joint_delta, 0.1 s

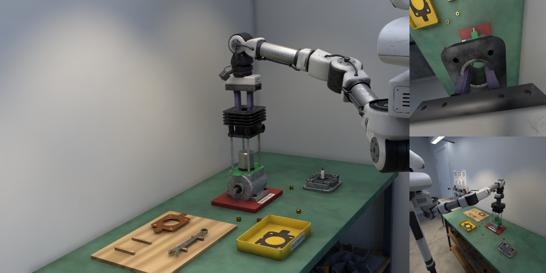R joints 56 110 -88 55 -75 103 -89, 807 -291 312, 0 -1 -100, 100 -1 0, 31. Torso joints 661. Base. Camera -61 1241 680, 54 -80 -25, -84 -55 -6

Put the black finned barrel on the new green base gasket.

R510487497525495485511514 B500500500
